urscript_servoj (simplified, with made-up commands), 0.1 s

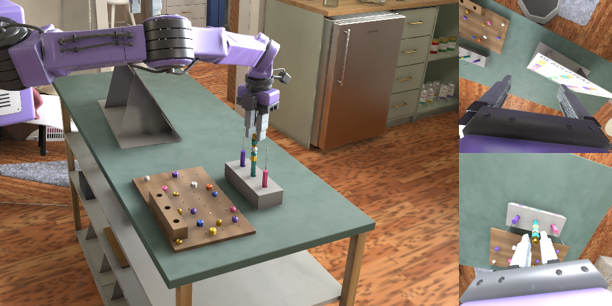R joints 107 45 57 70 -46 -87 -147, 632 -355 165, 0 0 -100, 20 -98 0, 22. L joints 148 -1 36 72 9 -95 63, 562 43 402, 0 0 -100, 0 100 0, 94. Torso joints 801. Base. Camera -214 -1242 721, 58 68 -45, 77 -64 4
right: servoj([1.8621, 0.7916, 0.9922, 1.2304, -0.8087, -1.5252, -2.5610])
right: rq_move(194)
left: servoj([2.5757, -0.0134, 0.6234, 1.2634, 0.1656, -1.6550, 1.1019])
left: rq_move(0)
set_torso([0.801])
set_base([0.000, 0.000, 0.0000])

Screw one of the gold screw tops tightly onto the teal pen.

right: servoj([1.9106, 0.7714, 0.9047, 1.2303, -0.7615, -1.4793, -2.1620])
right: rq_move(254)
left: servoj([2.5749, -0.0138, 0.6231, 1.2629, 0.1661, -1.6561, 1.1022])
